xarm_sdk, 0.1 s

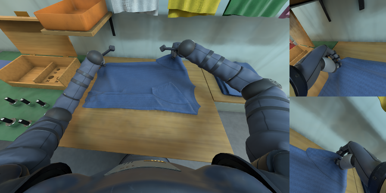R 701 -218 922, 36 -5 -93, 92 -14 36, 0, tips 16 42 122, 21 57 125, 4 57 124, -13 54 122, -28 55 109. L 710 254 866, 35 -6 -93, -76 -61 -25, 0, tips 16 -43 123, 22 -56 125, 4 -57 125, -12 -52 122, -28 -54 109. Base. Head -3 54. Camera 123 -4 1291, 58 -3 -81, -5 -100 0
right.set_servo_cartesian([700.9, -218.1, 921.9, 158.8, -0.3, 81.5])
right.set_gripper_position(4)
right.move_thumb(15.9, 42.0, 122.1)
right.move_index(20.8, 57.5, 124.7)
right.move_middle(4.0, 57.4, 124.4)
right.move_ring(-12.5, 53.6, 122.0)
right.move_little(-27.8, 55.2, 109.0)
left.set_servo_cartesian([709.8, 254.3, 866.4, -165.1, -14.7, -55.2])
left.set_gripper_position(0)
left.move_thumb(16.3, -42.5, 122.6)
left.move_index(21.5, -56.4, 125.3)
left.move_middle(3.7, -56.6, 124.6)
left.move_ring(-12.2, -52.0, 121.6)
left.move_little(-27.5, -53.8, 109.4)
base.move(0.0, 0.0, 0.0)
head.move(-2.8, 54.5)

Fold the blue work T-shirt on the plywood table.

right.set_servo_cartesian([677.0, -214.0, 937.0, 155.8, -0.1, 81.6])
right.set_gripper_position(0)
right.move_thumb(16.8, 49.3, 119.3)
right.move_index(20.5, 51.4, 122.5)
right.move_middle(4.2, 56.2, 124.2)
right.move_ring(-12.5, 53.5, 122.0)
left.set_servo_cartesian([700.9, 257.7, 871.6, -162.7, -16.5, -55.9])
left.move_thumb(16.8, -51.0, 119.5)
left.move_index(20.8, -48.3, 122.3)
left.move_middle(4.0, -54.9, 123.7)
left.move_ring(-12.2, -52.4, 121.5)
left.move_little(-27.4, -54.0, 109.4)
head.move(-2.7, 54.5)
